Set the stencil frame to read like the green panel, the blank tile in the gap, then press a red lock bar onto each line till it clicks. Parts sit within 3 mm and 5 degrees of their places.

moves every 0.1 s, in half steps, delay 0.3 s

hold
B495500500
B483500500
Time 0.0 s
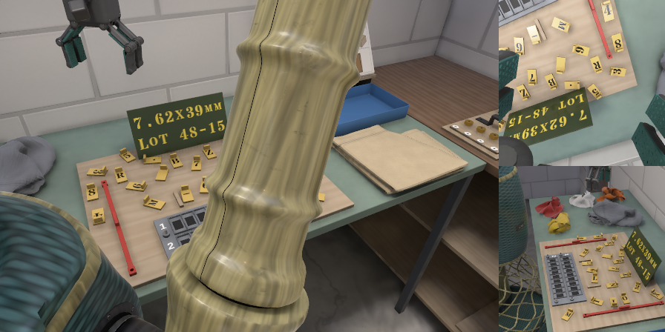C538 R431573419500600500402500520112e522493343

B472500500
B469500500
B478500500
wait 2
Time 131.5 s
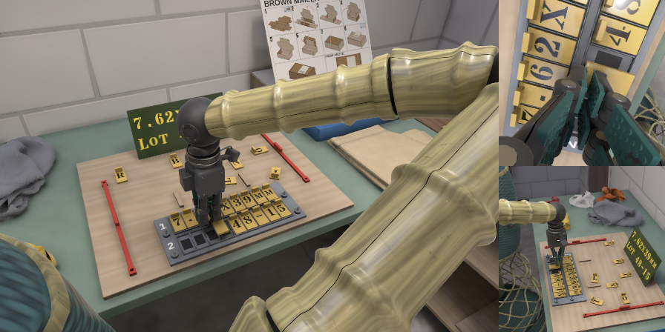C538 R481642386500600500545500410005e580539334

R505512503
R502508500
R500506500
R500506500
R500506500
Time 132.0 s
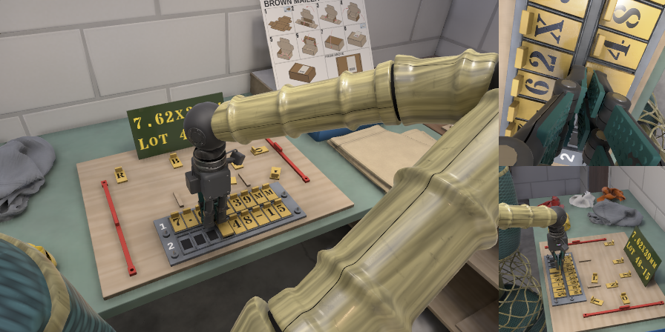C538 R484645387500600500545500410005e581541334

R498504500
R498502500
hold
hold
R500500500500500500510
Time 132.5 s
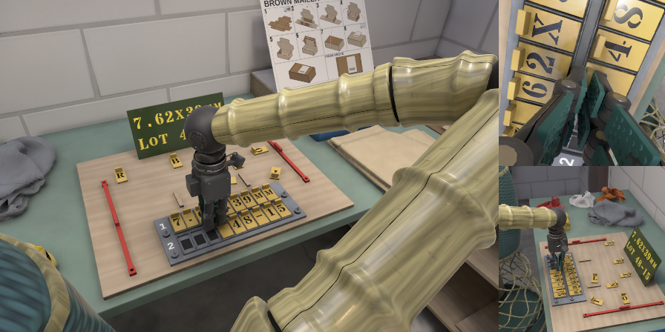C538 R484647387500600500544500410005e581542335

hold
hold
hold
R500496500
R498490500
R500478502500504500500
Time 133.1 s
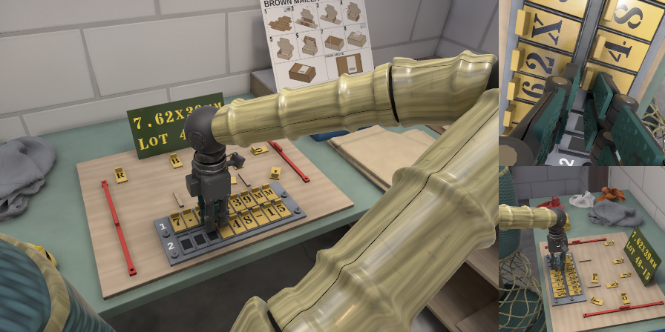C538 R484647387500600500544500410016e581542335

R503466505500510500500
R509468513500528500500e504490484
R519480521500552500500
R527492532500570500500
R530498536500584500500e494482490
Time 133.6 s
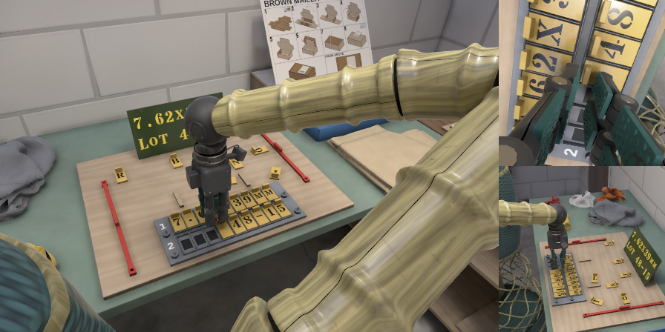C538 R485641388500600500538500408016e581539333

R531498539500592500500e494484492
R534500537500594500500e491480494
R536500538502594499500e486476497
R533498539502594499500e484476498
R533498539500596500500e482476499
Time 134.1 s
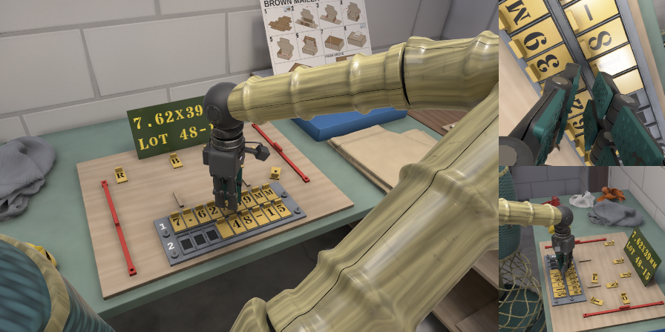C538 R493639397500600499464499407016e580536330

R533500539500594500500e479476501
R533498539500594498500e477474502
R534498537500594498500e474472504
R533498539502594499500e472472505
R533500539502594499500e469472509
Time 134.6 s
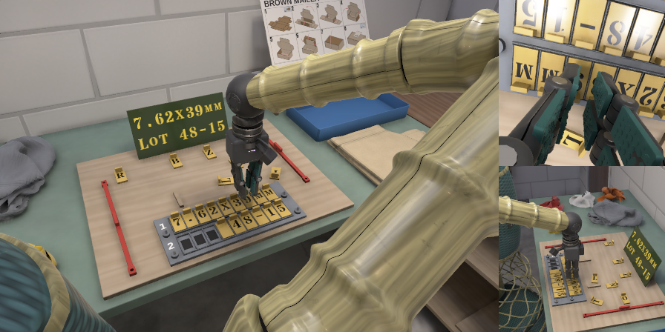C538 R502639408499600499404499471016e576529329

R533500539500594500500e465472510
R534498537500594500500e462472511
R534498537500594498500e462472513
R535498540500594498500e458472518
R533500539502594499500e456474518
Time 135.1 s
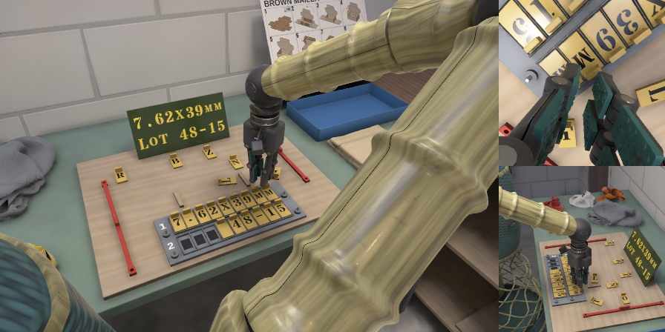C538 R512639419499600499418500558016e568522331

R532500537502590499500e454476517
R527500532500576500500e458482518
R521504524500558500500e469488517
R513508516500536498500e481494512
R505506505502516499500
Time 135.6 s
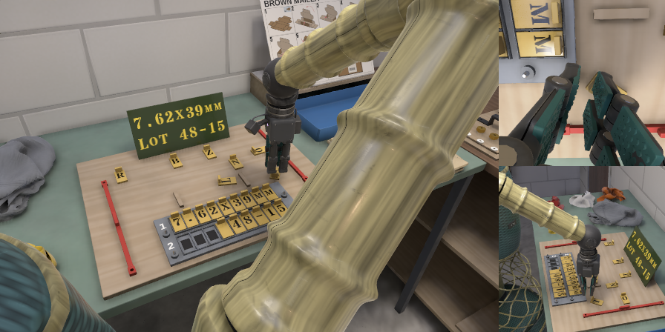C538 R521639430500600500493500600016e557515336

R502504500502506500500
R500502500500502500500
hold
hold
hold
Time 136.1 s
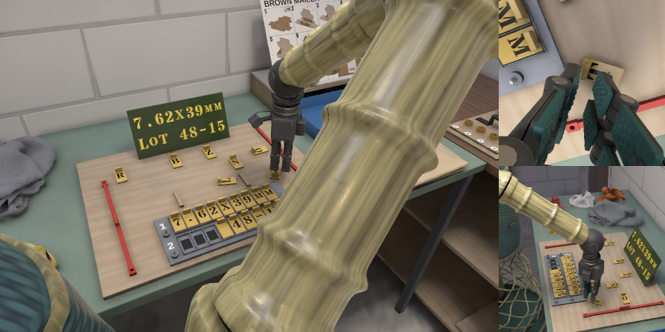C538 R524641433499600500517500599016e552514339

hold
hold
R500500498
R502504499
R502514499
R502524499
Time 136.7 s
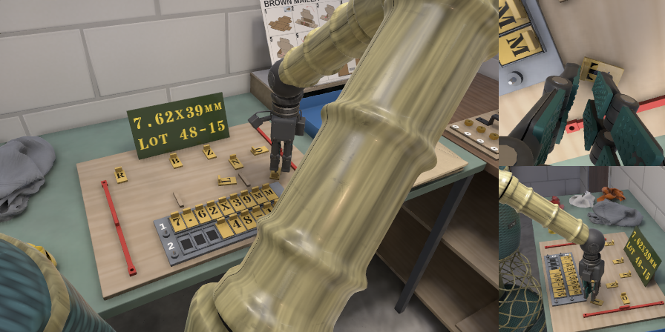C538 R524641433500600500517500599016e552514339

R502526499
R500524500
R498516500
R498508500
hold
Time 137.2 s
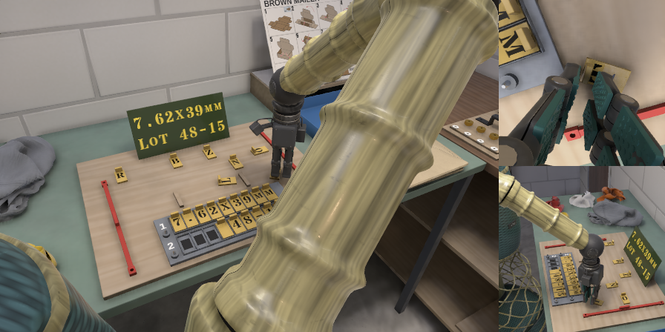C538 R525646432500600500517500599016e552515341

hold
hold
R500500500500500500484
hold
hold
hold
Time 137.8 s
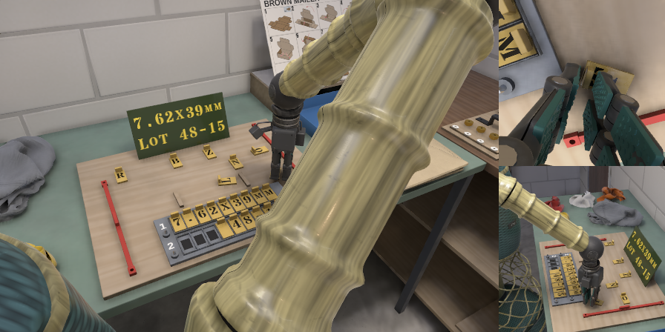C538 R524648432500600500517500599016e552516342

R498496500
R498488500e505498495
R498474500500496500500e507494487
R495460497500490500500e507488479
R487460486500474500500e513490474
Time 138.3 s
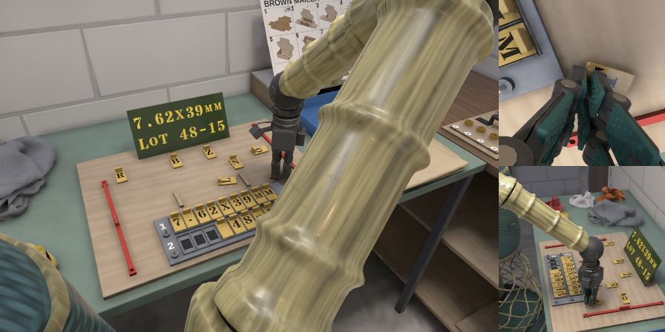C538 R524648432500600500517500599005e552516342

R477472476500450500500e525500473
R467488467498430500500e534510478
R460496463498416500500e538518481
R457500458500410500500e540522481
R455500456500406502500e541524484
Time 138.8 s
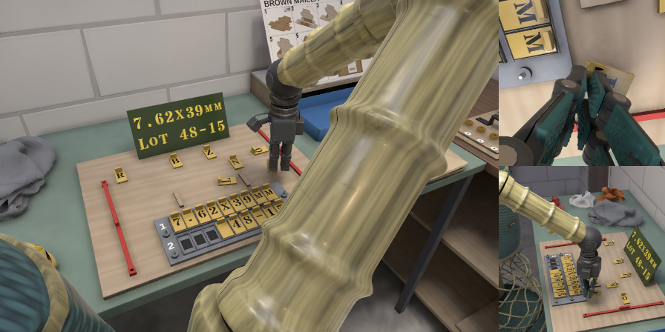C538 R522639429500600500495500600005e555514336

R455498458498406501500e538526487
R455500458498406500500e535528490
R455502458498404500500e535528492
R457500456498406501500e530526495
R457500456498406501500e526524496
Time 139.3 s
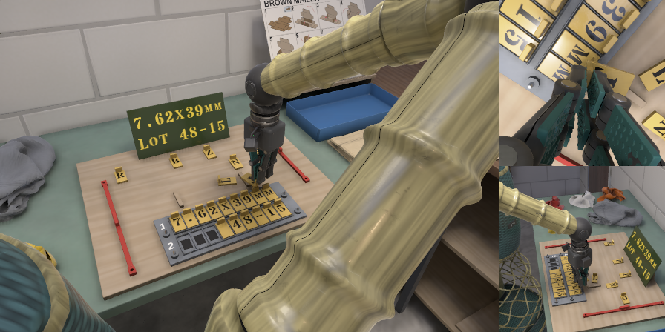C538 R510639418500600500420500561005e566520331

R455500458500406502500e523524500
R455500458500406500500e520526503
R455500456500406500500e517526504
R455500456498404501500e515524508
R455500458498406501500e512522511
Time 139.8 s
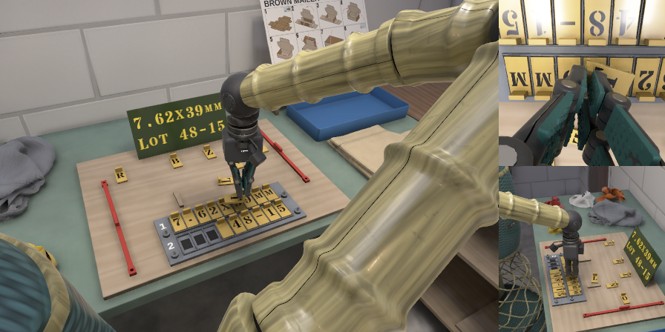C538 R498639406500600500404500474005e573527330

R455500458500406500500e510522511
R455500456500406500500e505522514
R457500458498406500500e504518516
R458500461498410501500e502518517
R464504464498422501500e500516516
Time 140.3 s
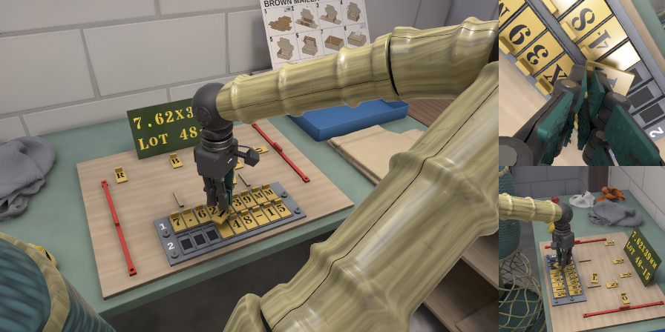C538 R486639394500600500462500407005e577533332

R472508472500442500500e498514516
R482510483500462500500
R491508494500482500500
R497506497
hold
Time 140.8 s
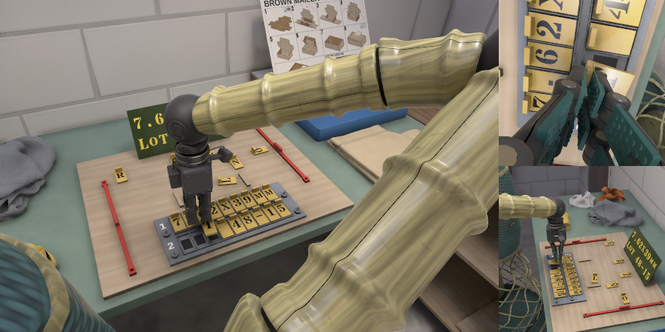C538 R476640383500600500537500407005e577537337

hold
hold
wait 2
R503504503500498500500
R509508504
R513512505
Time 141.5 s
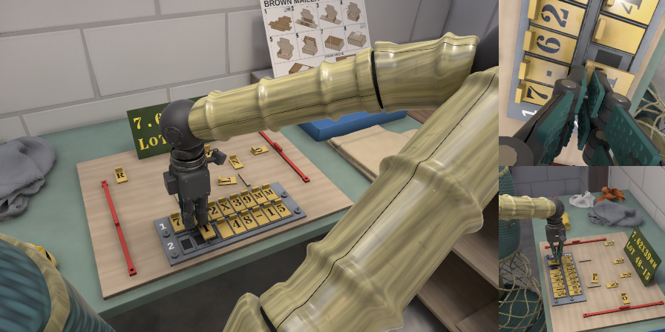C538 R475641382500600500544500410005e576538338

R513514507
R507512504
R502508500
R500506500
R500508500
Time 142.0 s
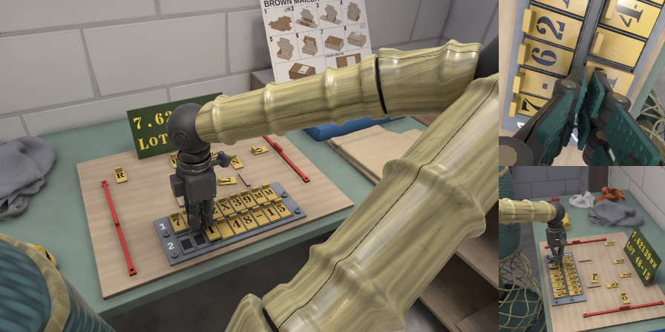C538 R477644384500600500545500411005e578539338

hold
R498504500
hold
hold
R500502500500498500510
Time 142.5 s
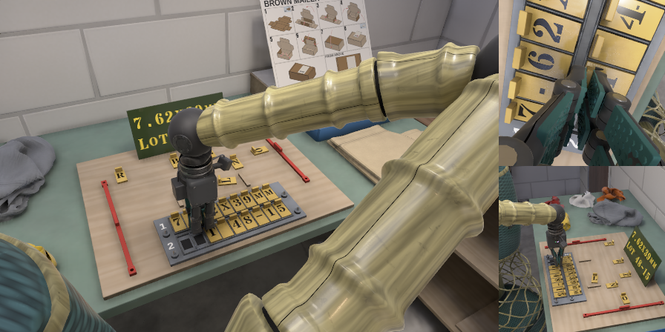C538 R478646384500600500545500411005e578540338

hold
hold
hold
R498498500
R498492500
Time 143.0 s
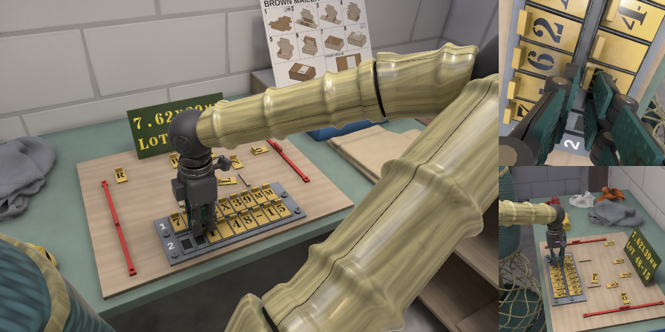C538 R478646384500600500546500411016e578540338

R500482502e506502493
R503468511500494500500
R510460525498486500500
R522470553498468500500
R533484581500450500500e514530510
R544496604500438500500e513542522
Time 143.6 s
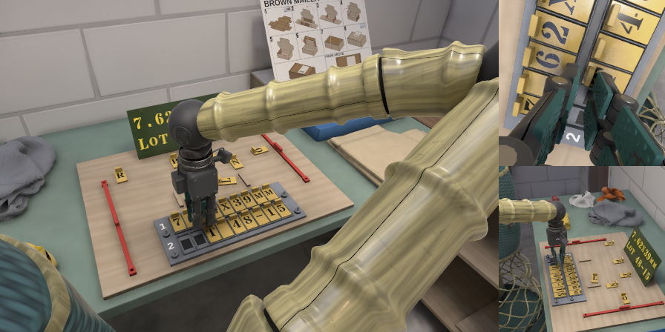C538 R478641385500600500549500413016e578540337

R549500616500432500500e505544528
R548502619500428500500e500542533
R548500619500426500500e495540536
R550500620502426499500e490540539
R550502622502426499500e483538543
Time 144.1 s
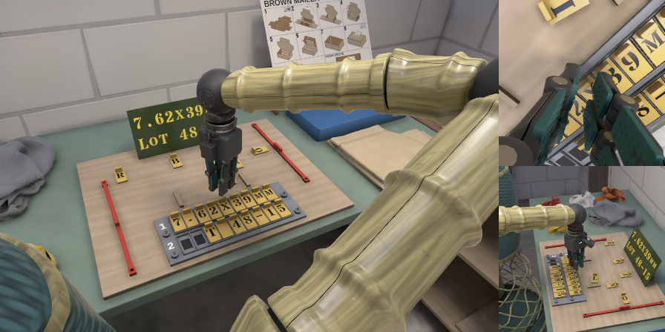C538 R489638412500600499587500450016e581547340

R548502619502428499500e479534544
R547502617502428500500e476536546
R540508597502438500500e477534542
R530516571502456499500e479526534
R516516543502474499500e486518521
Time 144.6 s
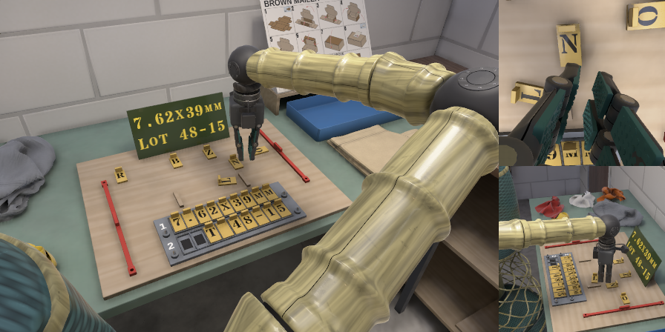C538 R503638445500600499598501518016e577558352

R504512517502488499500e496512509
R499508504
hold
hold
hold
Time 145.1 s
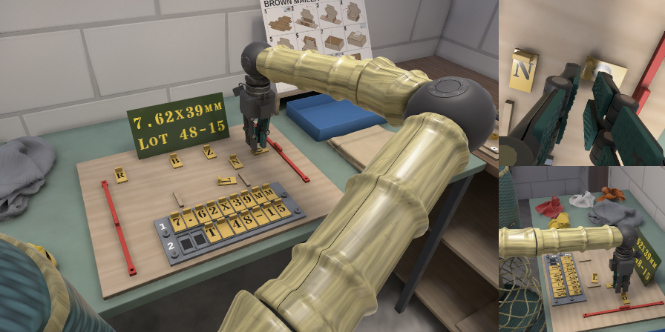C538 R508641459500600499589501546016e573565359

hold
R500502498
R502506499
R503514497
R503522497
R500526498
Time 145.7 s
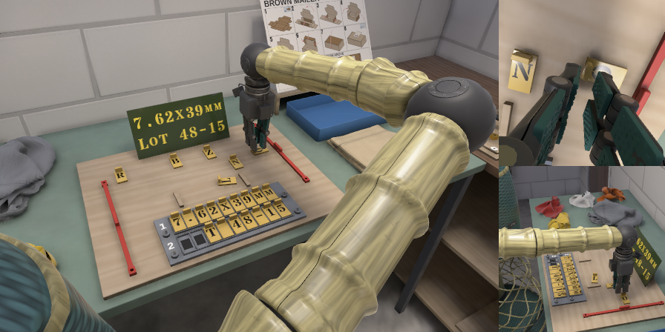C538 R508642459500600500589500546016e573565359

R500522500
R498514500
R498508500
hold
hold
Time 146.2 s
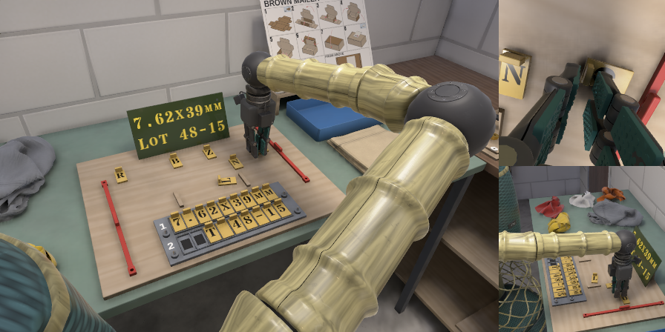C538 R509647458500600500589500546016e574567359

R500500500
hold
R500500500500500500484
hold
hold
hold
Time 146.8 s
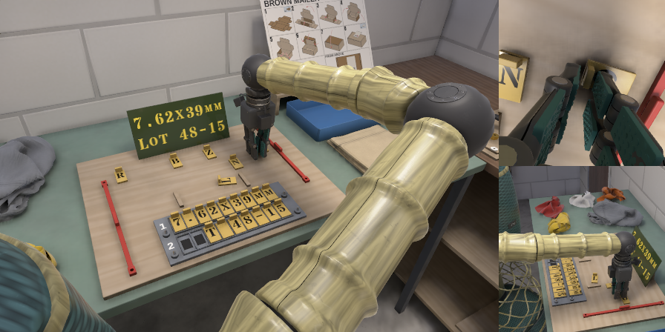C538 R509649458500600500589500546016e574568360

R498498500
R498492500
R498482500
R495464495500504500500e501488494
R490452483500510500500e505480487
R480456458500522500500e510470478
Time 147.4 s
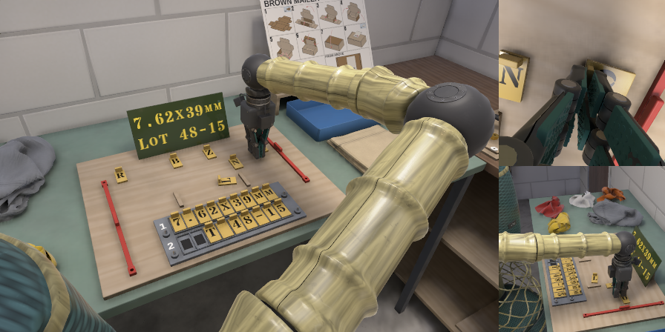C538 R509648458500600500589500546005e574567360

R465470434500538500500e514466470
R451484409500554500500e517466465
R442494393500562500500e515466465
R438498385498566500500e513464464
R437500383498568501500e508462467
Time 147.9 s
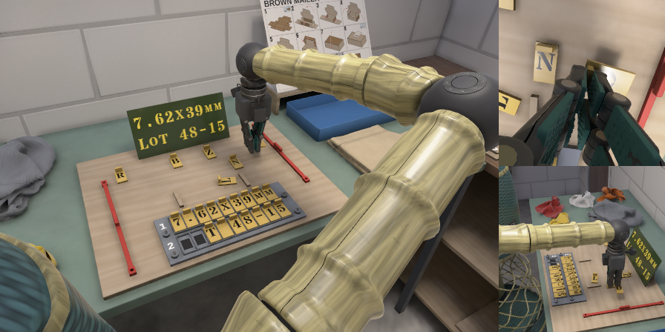C538 R504638449500600501595500530005e576561354

R437500383498568501500e503460470
R439500382498568501500e498460475
R439498384500568502500e493458478
R439498384500568502500e484454482
R440500388498566501500e478454488
